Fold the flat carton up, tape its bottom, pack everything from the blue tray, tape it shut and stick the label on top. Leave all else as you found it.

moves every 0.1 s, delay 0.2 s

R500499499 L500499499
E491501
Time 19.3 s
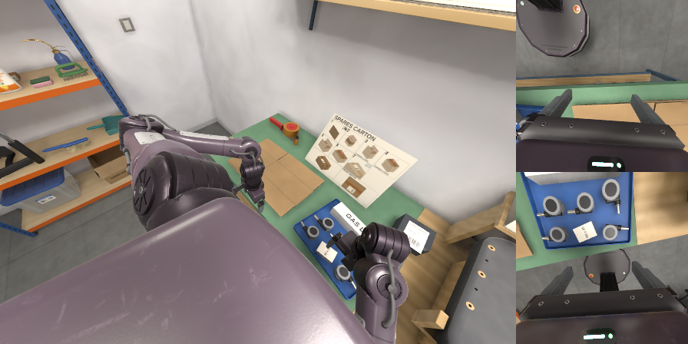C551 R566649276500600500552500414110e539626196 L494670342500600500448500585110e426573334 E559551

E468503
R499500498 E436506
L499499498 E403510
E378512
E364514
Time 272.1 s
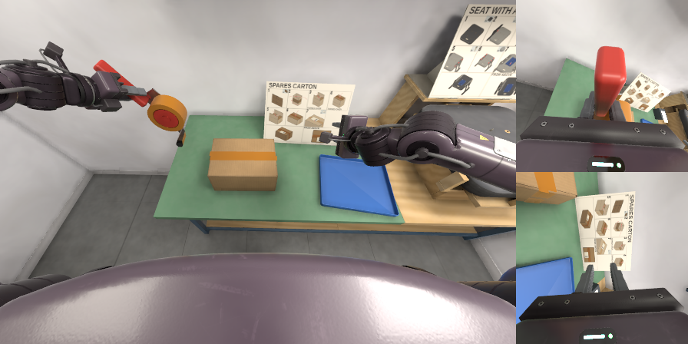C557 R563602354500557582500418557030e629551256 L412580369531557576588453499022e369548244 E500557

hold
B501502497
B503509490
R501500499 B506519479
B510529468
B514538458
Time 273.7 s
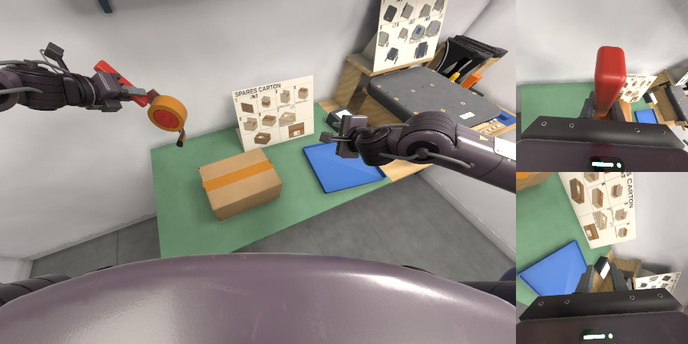C557 R563602354500557582500418557030e629551256 L412580369531557576588453499022e370548244 E500557

B511530465
B508521476
B504512487
hold
hold
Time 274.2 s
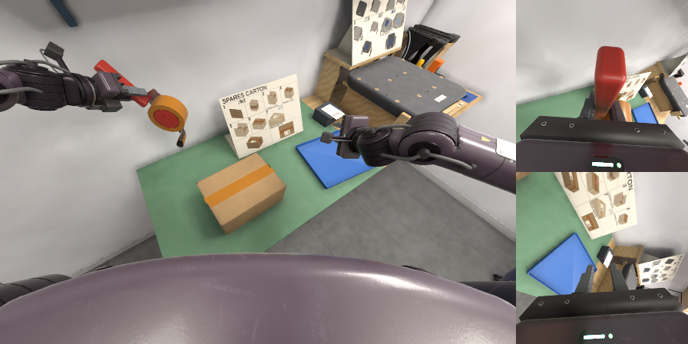C557 R564602354500557582500418557030e630551254 L412580369531557576588453499022e370548243 E500557

hold
hold
hold
hold
hold
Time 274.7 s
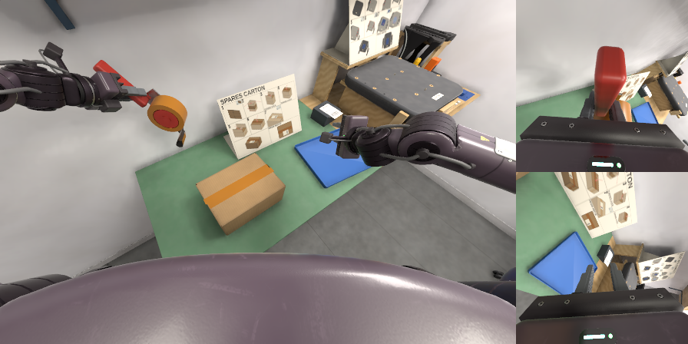C557 R563602354500557582500418557030e628551256 L411580369531557576588453499022e369548244 E500557

hold
hold
hold
L497506497496496495500
L493516495492491490500
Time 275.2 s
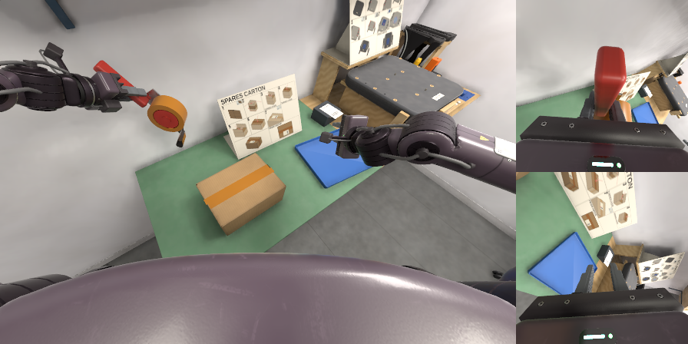C557 R563602354500557582500418557030e629551256 L412580369531557576588453499022e369548244 E500557

L490524492488486486500
L488528491484483483500
L487530490482481481500
L488530490482480480500
L489529490482480479500
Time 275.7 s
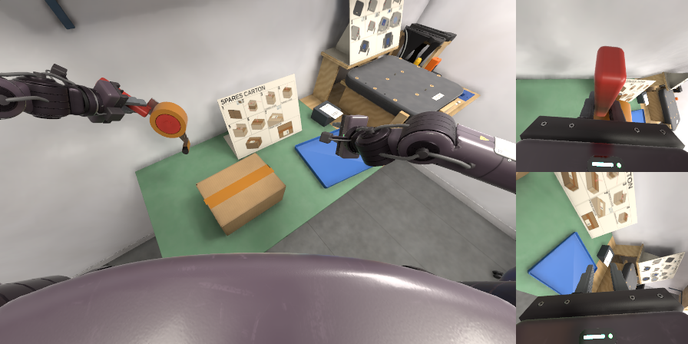C557 R563602354500557582500418557030e629551256 L407590367528565571575439526022e369549244 E500557

L489528491481480479500
L489527491481480480500
L490526491482480480500
L491526490482480480500
L491526490482480479500
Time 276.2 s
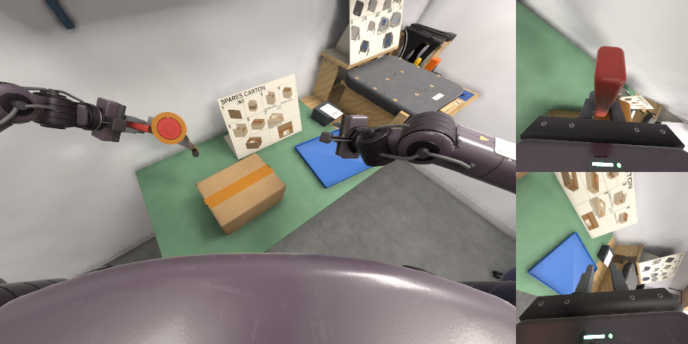C557 R563602354500557582500418557030e629551256 L400608362531577556530436571022e370549248 E500557

L491526490482480479500
L490527491482480480500
L490528491482481480500
L490532491482481480500
L494542494485483482500e507511520
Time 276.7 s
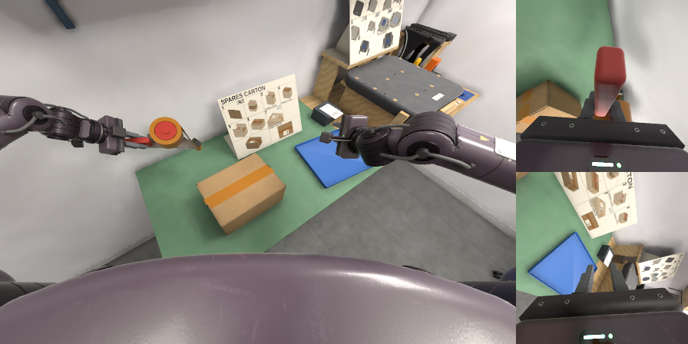C557 R563602354500557582500418557030e629551256 L395624358542580542477464591022e371551254 E500557

L500552499488486486500e510515526
L507557503493492492500
L513557506498497497500
L514552506
L513544506
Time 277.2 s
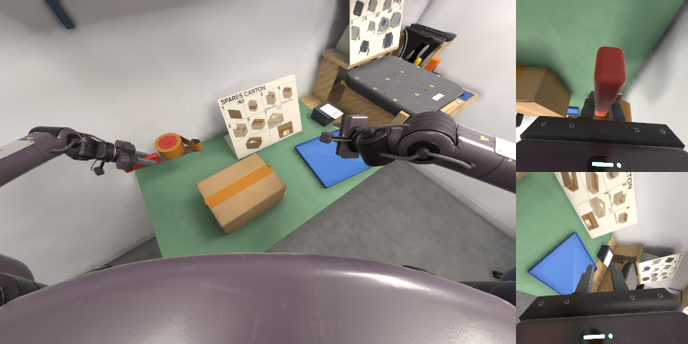C557 R563602354500557582500418557030e629551256 L393650357554577534446500584022e376559266 E500557

L508533503
L504524501
L502519500
L502517500
L501510500501500499500
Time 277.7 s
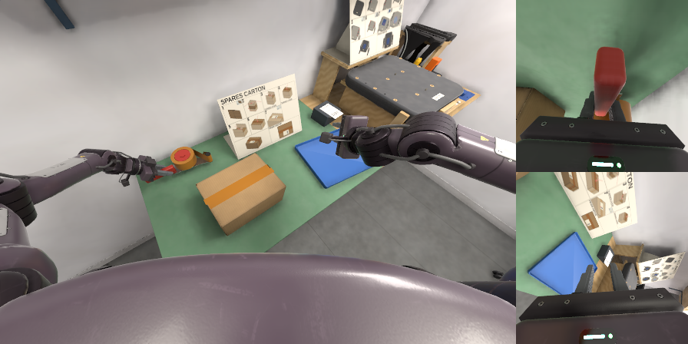C557 R563602354500557582500418557030e629551255 L397674359554577534446501584022e384573275 E500557

L501504499501500500538
hold
L501500498
hold
hold
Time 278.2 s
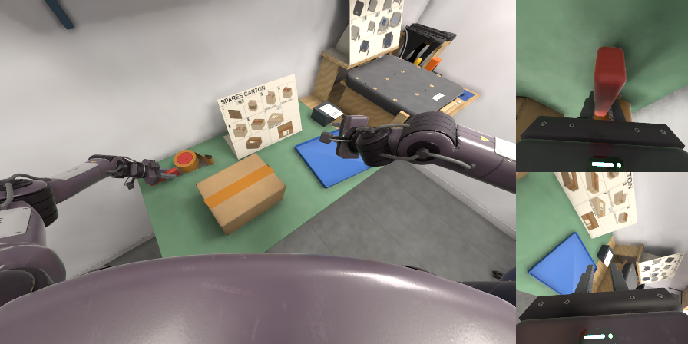C557 R563602354500557582500418557030e629551255 L398680360554576535446500584022e387577277 E500557

hold
hold
hold
hold
hold
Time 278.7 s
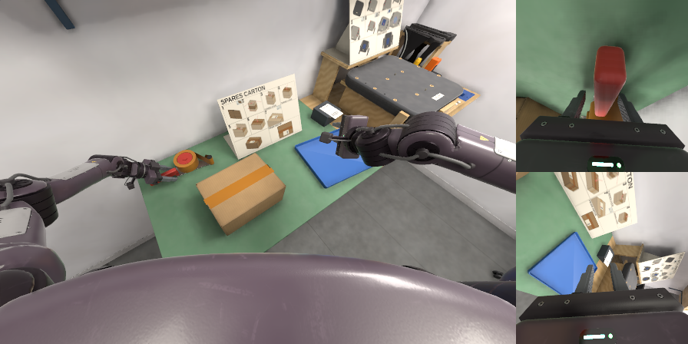C557 R563602354500557582500418557030e629551256 L398680360554577535446500584060e387577277 E500557

hold
L495487496
L489473492
L484459489
L483449487
L485441488500500499500
L490439489
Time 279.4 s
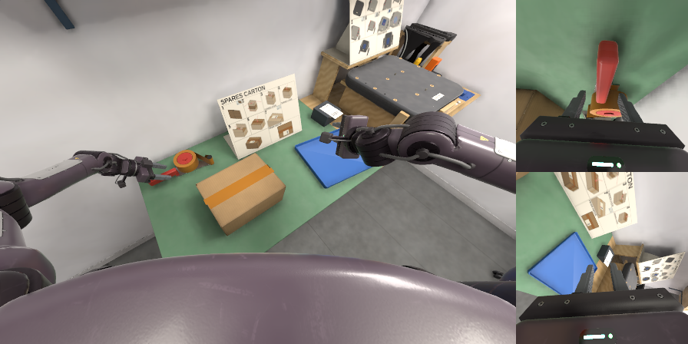C557 R563602354500557582500418557030e629551255 L393670357554577535446500584060e381570272 E500557

L496438488501500498500
L502437484502500496500
L507438479503500494500
L511440477504499494500
L513443478504499494500
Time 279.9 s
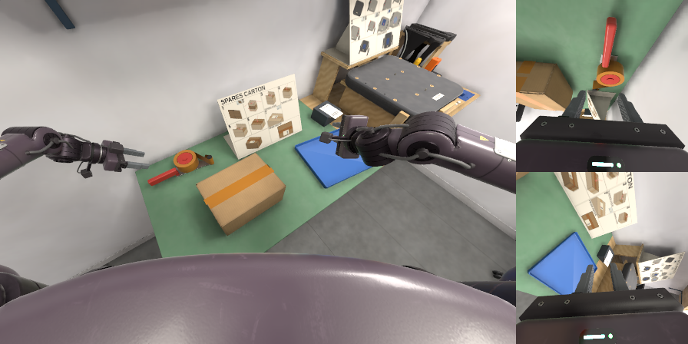C557 R563602354500557582500418557030e629551256 L389636350555575537445500583060e371555255 E500557

L512447479504499494500
L510458483503500495500
L507470489502500496500
L504484494
hold
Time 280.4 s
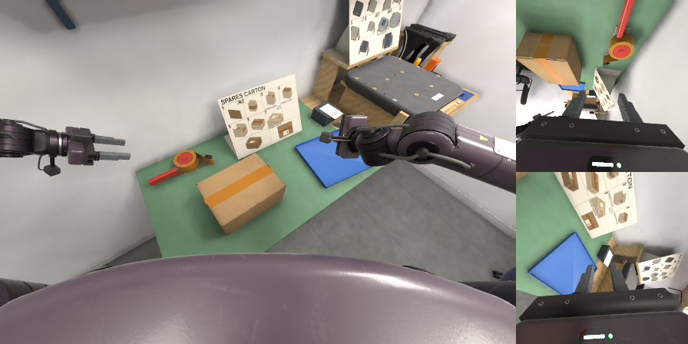C557 R563602355500557582500418557030e629551256 L394608340561566543443499582060e369550235 E500557

hold
hold
hold
B502494504
B506484510
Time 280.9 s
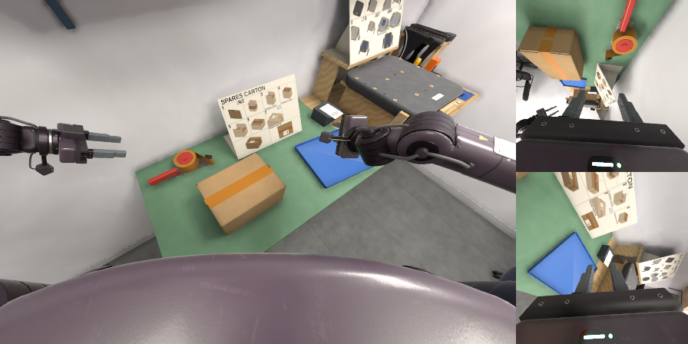C557 R563602355500557582500418557030e629551256 L395604338563564544443500582060e369549232 E500557

B510473516
B513463522
B516454527
B519447531
B521443534
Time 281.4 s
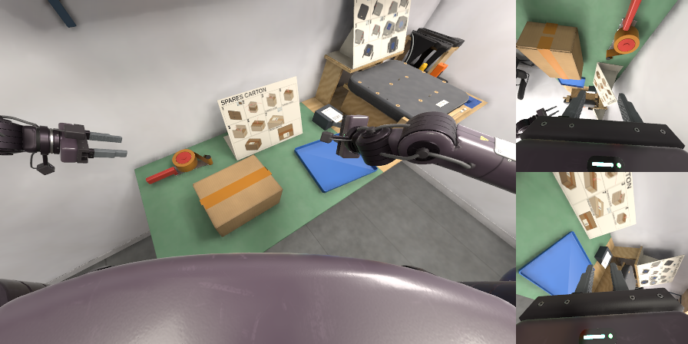C557 R564602355500557582500418557030e630551256 L396604339563564544443500582060e370550233 E500557

B523441536
B523441536
B522443535
B520446533
L500499498 B518452529
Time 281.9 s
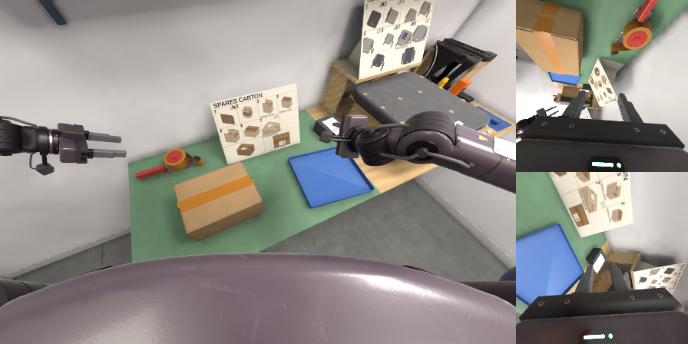C557 R563602355500557582500418557030e628551256 L395604339563564544443500582060e369550233 E500557

B515460524
B511469519
B507479513
B503490506
hold
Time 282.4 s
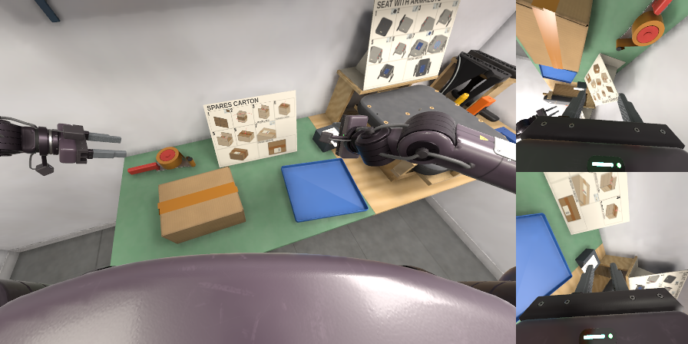C557 R563602354500557582501418557030e627551256 L394604338563565544443500582060e367549232 E500557

hold
hold
hold
hold
hold
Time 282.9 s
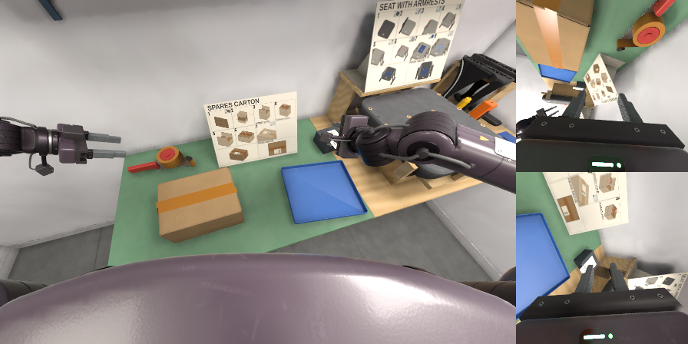C557 R563602355500557582500418557030e629551256 L395604338563564544443500582060e369549232 E500557

hold
hold
R509508503501500499503
R518519508502501497500
R528529513503502495500
